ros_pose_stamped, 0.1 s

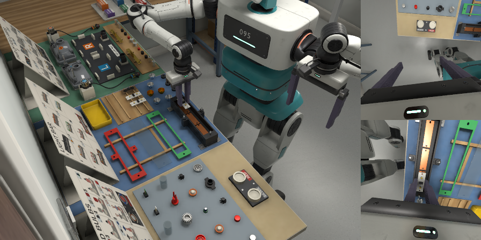R 301 -158 894, 0 0 -100, 98 -21 0, 23. L 241 339 1143, 0 0 -100, 0 -100 0, 128. Base. Camera 1039 650 1908, -46 -52 -72, -73 68 -2
right_pose: {position: {x: 0.3011, y: -0.1578, z: 0.8938}, orientation: {x: 0.778, y: 0.629, z: -0.002, w: 0.000}}
right_gripper: {position: 0.0230}
left_pose: {position: {x: 0.2410, y: 0.3391, z: 1.1426}, orientation: {x: 1.000, y: 0.000, z: 0.001, w: 0.000}}
left_gripper: {position: 0.1280}
base: {forward: 0.0000, left: 0.0000, turn_left: 0.000}

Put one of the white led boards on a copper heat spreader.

right_pose: {position: {x: 0.3010, y: -0.1579, z: 0.8928}, orientation: {x: 0.778, y: 0.629, z: 0.002, w: 0.000}}
right_gripper: {position: 0.0133}
left_pose: {position: {x: 0.2409, y: 0.3389, z: 1.1427}, orientation: {x: 1.000, y: 0.000, z: 0.001, w: 0.000}}
base: {forward: -0.0002, left: 0.0000, turn_left: 0.000}
